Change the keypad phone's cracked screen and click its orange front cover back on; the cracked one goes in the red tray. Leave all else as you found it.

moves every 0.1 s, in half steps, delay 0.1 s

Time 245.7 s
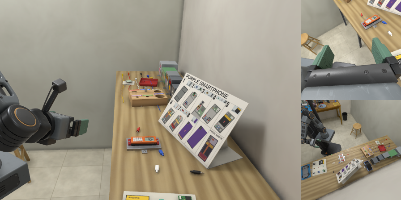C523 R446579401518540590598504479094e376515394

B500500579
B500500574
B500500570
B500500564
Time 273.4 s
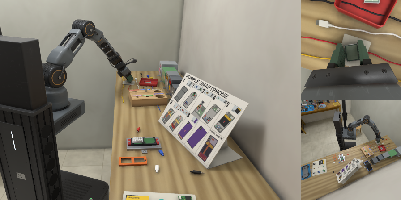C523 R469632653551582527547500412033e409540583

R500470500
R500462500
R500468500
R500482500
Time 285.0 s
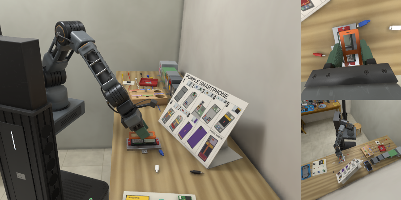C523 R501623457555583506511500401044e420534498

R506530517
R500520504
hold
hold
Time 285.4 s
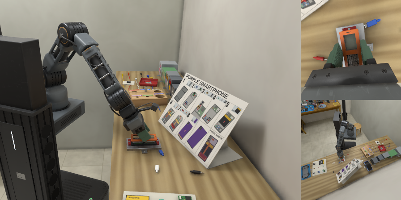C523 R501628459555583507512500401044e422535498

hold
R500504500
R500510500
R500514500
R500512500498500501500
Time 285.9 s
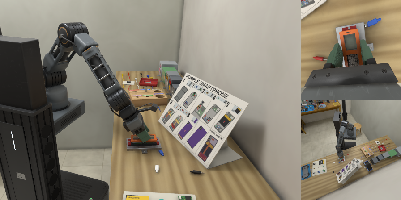C523 R501629459555583507512500401044e422536497

R500508500
hold
hold
R500506500
R500512500
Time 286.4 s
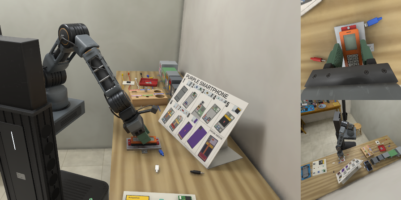C523 R501630459555583506512500401044e423536497

R500518500
R500522500
hold
hold
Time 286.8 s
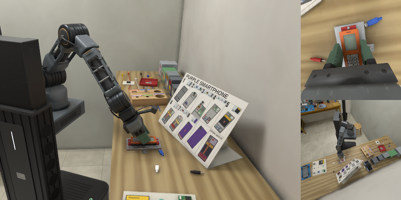C523 R501631459556583506512499401044e423537497

R500518500
R500514500
R500510500
R500506500
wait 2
R500502500
R500500500501500502511
hold
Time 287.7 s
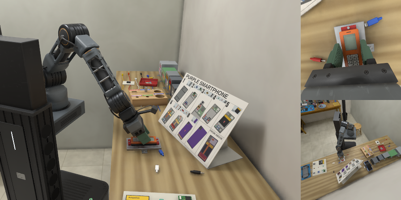C523 R501631459555583506512500401044e423536497

hold
hold
hold
hold
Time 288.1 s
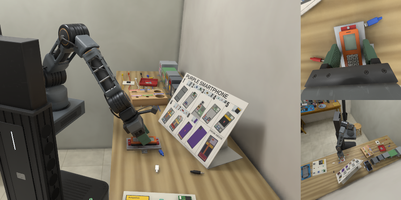C523 R501631459555583506512500401055e423536497

R500496500500500500539
R500478500
R496456500
R481432498
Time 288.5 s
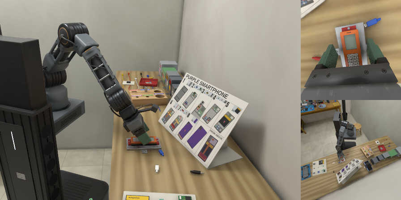C523 R501626459555583506512500401082e421534498

R466414495
R456406493
R454412494
R464430496
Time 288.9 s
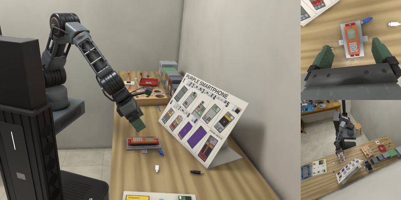C523 R493607458555583506512500401094e410525504

R474452497
R487478497
R497494499
hold
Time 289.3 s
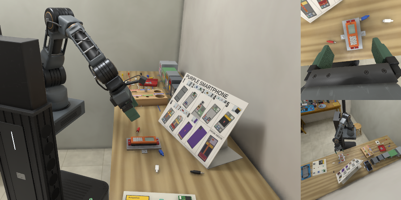C523 R489601457555583506512500401094e406522506

R500500500
hold
hold
hold
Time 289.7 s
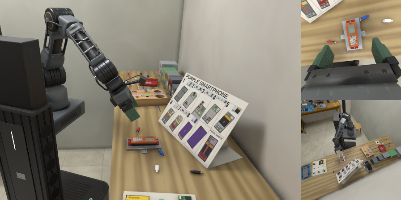C523 R489601457555583506512500401094e406522506

hold
hold
hold
hold
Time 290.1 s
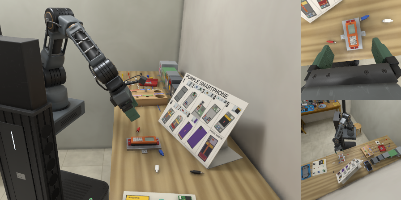C523 R489601457555583506512500401094e406522506

done
